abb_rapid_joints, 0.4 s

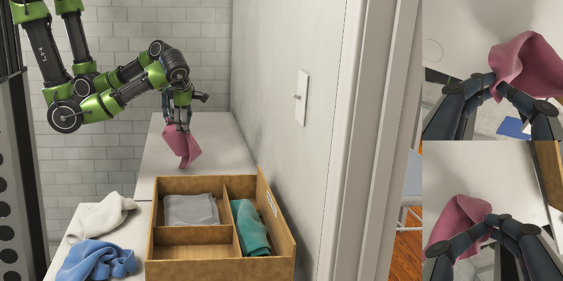R joints 1 6 114 41 -100 123, 504 -147 181, 2 5 -100, -32 -94 -6, 0, tips 0 -14 143, 12 -2 144, -12 0 145. L joints -24 4 117 29 -89 141, 456 -6 179, 2 -4 -100, 33 -94 4, 0, tips 0 13 143, 12 -2 146, -12 -2 146. Torso joints 706. Base. Camera 494 -1484 602, 7 94 -32, 100 -7 1
T_ROB_R: MoveAbsJ [0.6,6.4,114.3,41.4,-100.4,123.5], vmax, fine, tool0;
T_ROB_R: g_MoveTo 0.0;
T_ROB_R: Set_thumb [0.0,-13.7,142.8];
T_ROB_R: Set_index [11.5,-1.5,144.5];
T_ROB_R: Set_middle [-11.5,-0.2,145.1];
T_ROB_L: MoveAbsJ [-23.6,4.1,116.8,29.5,-88.8,140.8], vmax, fine, tool0;
T_ROB_L: g_MoveTo 0.0;
T_ROB_L: Set_thumb [0.0,12.8,143.2];
T_ROB_L: Set_index [11.5,-2.2,146.0];
T_ROB_L: Set_middle [-11.5,-1.8,146.2];
Set_torso [705.5];
Set_base [0.0,0.0,0.0];

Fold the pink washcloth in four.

T_ROB_R: MoveAbsJ [-8.1,2.7,128.4,32.0,-99.4,143.7], vmax, fine, tool0;
T_ROB_R: Set_thumb [0.0,11.7,128.7];
T_ROB_R: Set_index [11.5,-20.7,132.9];
T_ROB_R: Set_middle [-11.5,-20.9,132.4];
T_ROB_L: MoveAbsJ [-15.3,4.8,125.7,38.0,-104.5,135.4], vmax, fine, tool0;
T_ROB_L: Set_thumb [0.0,-14.3,127.7];
T_ROB_L: Set_index [11.5,21.2,131.4];
T_ROB_L: Set_middle [-11.5,21.8,131.5];
